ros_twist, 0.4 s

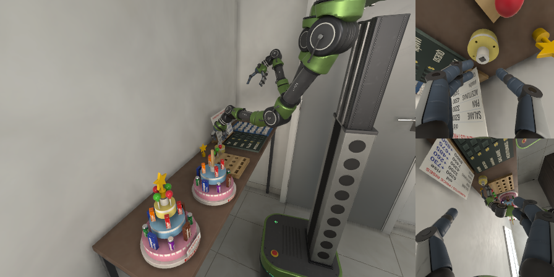R 409 -440 1262, 31 53 -79, -87 50 0, 100, tips 0 -59 146, 12 58 147, -12 58 147. L 600 -137 929, 18 -32 -93, 86 50 0, 40, tips 0 29 146, 12 -28 147, -12 -28 147. Base. Camera 230 1056 1514, 32 -85 -42, -94 -34 -5

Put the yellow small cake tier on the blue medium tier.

right_twist: {linear: {x: 0.000, y: 0.000, z: 0.000}, angular: {x: 0.00, y: 0.00, z: 0.00}}
right_gripper: {position: 0.100}
right_thumb: {thumb_x: 0.000, thumb_y: 0.000, thumb_z: 0.000}
right_index: {index_x: 0.000, index_y: 0.000, index_z: 0.000}
right_middle: {middle_x: 0.000, middle_y: 0.000, middle_z: 0.000}
left_twist: {linear: {x: 0.000, y: -0.003, z: -0.010}, angular: {x: 0.00, y: 0.00, z: 0.00}}
left_gripper: {position: 0.040}
left_thumb: {thumb_x: 0.000, thumb_y: 0.000, thumb_z: 0.000}
left_index: {index_x: 0.000, index_y: 0.000, index_z: 0.000}
left_middle: {middle_x: 0.000, middle_y: 0.000, middle_z: 0.000}
cmd_vel: {linear: {x: 0.000, y: 0.000}, angular: {z: 0.000}}
